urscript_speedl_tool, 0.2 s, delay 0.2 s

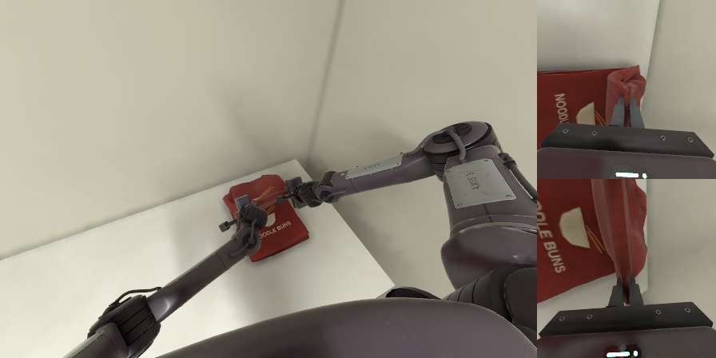R 80 677 497, -28 75 60, -31 -67 68, 8. L -103 678 414, -28 75 60, -32 -67 68, 7. Base. Head -15 50. Camera 1650, 0 77 64, 100 0 0

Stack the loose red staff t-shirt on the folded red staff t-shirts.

speedl(in_tool([0.003, -0.094, 0.001, 0.11, -0.03, -0.01]), a=5) # right
rq_move(246) # right
speedl(in_tool([-0.001, -0.093, 0.000, 0.08, 0.01, 0.01]), a=5) # left
rq_move(246) # left
set_base([0.000, 0.000, 0.00])
set_head([0.00, 0.00])
